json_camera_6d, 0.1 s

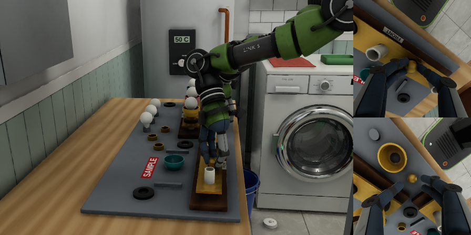R 141 12 1195, 2 94 33, 70 23 -68, 36, tips 0 -27 145, 12 26 147, -12 26 146. L 94 106 885, 2 94 33, 37 30 -88, 15, tips 0 17 145, 12 -15 146, -12 -16 147. Base. Camera 470, -1 -94 -33
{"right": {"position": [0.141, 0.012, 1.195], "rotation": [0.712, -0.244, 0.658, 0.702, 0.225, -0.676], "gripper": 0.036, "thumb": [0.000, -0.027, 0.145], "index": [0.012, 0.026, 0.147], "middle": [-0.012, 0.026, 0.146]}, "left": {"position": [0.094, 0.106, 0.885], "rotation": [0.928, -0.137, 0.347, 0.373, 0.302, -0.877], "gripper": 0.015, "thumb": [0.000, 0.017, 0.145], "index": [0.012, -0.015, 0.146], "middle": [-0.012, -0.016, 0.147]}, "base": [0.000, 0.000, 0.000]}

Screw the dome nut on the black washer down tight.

{"right": {"position": [0.140, 0.012, 1.195], "rotation": [0.712, -0.244, 0.658, 0.702, 0.225, -0.676], "gripper": 0.036, "thumb": [0.000, -0.027, 0.145], "index": [0.012, 0.026, 0.147], "middle": [-0.012, 0.026, 0.146]}, "left": {"position": [0.094, 0.106, 0.885], "rotation": [0.986, 0.038, -0.163, -0.166, 0.329, -0.930], "gripper": 0.000, "thumb": [0.000, 0.006, 0.142], "index": [0.012, -0.008, 0.143], "middle": [-0.012, -0.008, 0.144]}, "base": [0.000, 0.000, 0.000]}
